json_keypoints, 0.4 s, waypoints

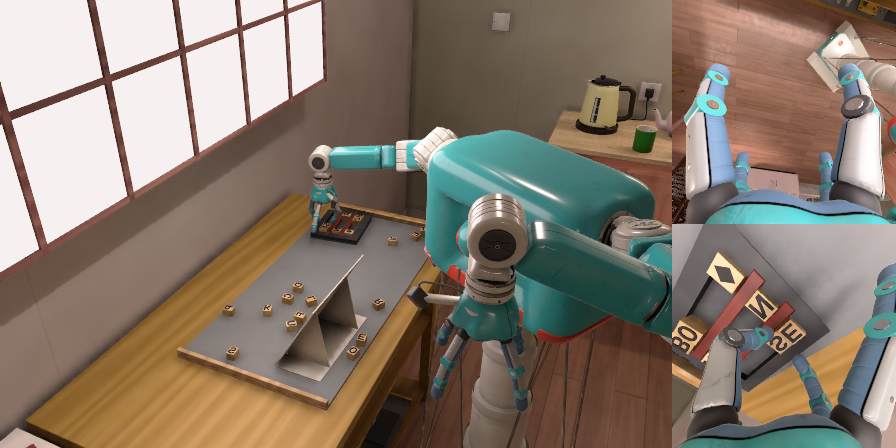R 41 -761 60, -1 2 -100, 60 -80 -2, 33, tips 0 -23 123, 96 0 108, 0 23 123, -98 0 106. L 464 319 462, 0 0 -100, 0 -100 0, 126, tips 0 73 123, 73 0 123, 0 -73 123, -73 0 123. Base. Camera 957 747 1043, -47 -73 -49, -84 54 -2
{"right": {"points": [43.1, -763.8, 179.6, 25.4, -740.2, 60.3, 57.3, -782.7, 59.0], "thumb": [0.0, -23.4, 123.3], "index": [96.2, 0.0, 107.8], "middle": [0.0, 23.1, 123.3], "ring": [-98.2, 0.0, 106.3]}, "left": {"points": [463.8, 318.7, 581.7, 463.7, 245.5, 461.8, 463.6, 391.6, 461.5], "thumb": [0.0, 72.7, 123.1], "index": [72.8, 0.0, 123.1], "middle": [0.0, -72.8, 123.1], "ring": [-72.8, 0.0, 123.1]}, "base": [0.0, 0.0, 0.000]}

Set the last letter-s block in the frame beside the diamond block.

{"right": {"points": [165.2, -673.4, 187.2, 157.5, -645.3, 67.8, 170.8, -696.6, 66.6], "thumb": [0.0, -23.9, 123.4], "index": [98.4, 0.0, 105.8], "middle": [0.0, 23.8, 123.0], "ring": [-97.9, 0.0, 106.7]}}
